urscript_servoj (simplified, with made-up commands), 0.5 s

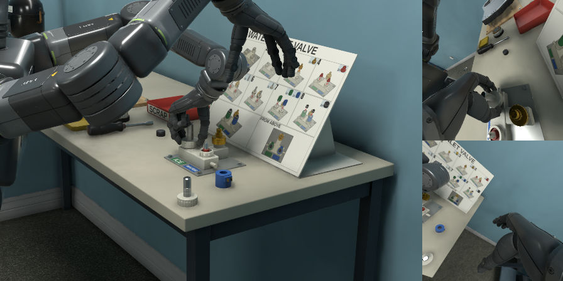R joints 125 48 -81 89 -85 84 -158, 541 -221 282, 0 0 -100, 92 38 0, 96, tips 15 -12 123, 21 106 124, 4 106 125, -13 107 122, -28 104 102. L joints 113 14 -109 78 119 -114 -162, 465 114 48, 0 0 -100, 73 -68 0, 36, tips 15 -22 124, 24 -73 125, 6 -73 125, -11 -43 56, -22 -42 51. Torso joints 197. Camera 261 -1452 564, 15 94 -31, 99 -16 1
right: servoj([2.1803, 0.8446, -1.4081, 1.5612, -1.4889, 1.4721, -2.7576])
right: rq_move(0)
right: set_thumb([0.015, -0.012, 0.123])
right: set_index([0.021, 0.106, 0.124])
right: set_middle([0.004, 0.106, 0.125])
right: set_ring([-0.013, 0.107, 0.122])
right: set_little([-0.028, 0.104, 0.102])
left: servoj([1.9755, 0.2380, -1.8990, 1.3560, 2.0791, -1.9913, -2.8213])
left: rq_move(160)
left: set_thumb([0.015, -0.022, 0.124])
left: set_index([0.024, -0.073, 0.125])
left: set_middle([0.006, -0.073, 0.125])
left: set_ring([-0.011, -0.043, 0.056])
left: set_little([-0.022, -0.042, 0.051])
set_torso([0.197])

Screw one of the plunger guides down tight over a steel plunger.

right: servoj([2.1820, 0.8444, -1.4075, 1.5622, -1.4887, 1.4734, -2.7562])
left: servoj([1.9928, 0.3620, -1.9255, 1.2660, 2.4185, -1.8043, -2.1905])
left: rq_move(127)
left: set_thumb([0.016, -0.015, 0.124])
left: set_index([0.024, -0.078, 0.125])
left: set_middle([0.006, -0.078, 0.126])
left: set_ring([-0.011, -0.041, 0.059])
left: set_little([-0.021, -0.040, 0.054])
